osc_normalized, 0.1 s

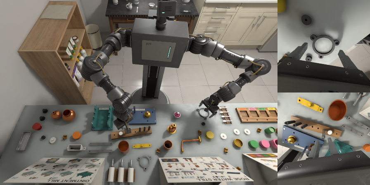R 591 -164 178, 0 0 -100, 71 -71 0, 28. L 344 433 44, 0 0 -100, -80 -60 0, 104. Base. Camera 911 -43 1090, -54 -6 -84, -12 99 1

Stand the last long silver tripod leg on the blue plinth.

[0.003, 0.002, -0.066, 0.000, 0.000, 0.000, 0.50, 0.000, 0.000, 0.000, 0.000, 0.000, 0.000, -0.88, 0.000, 0.000, 0.000]
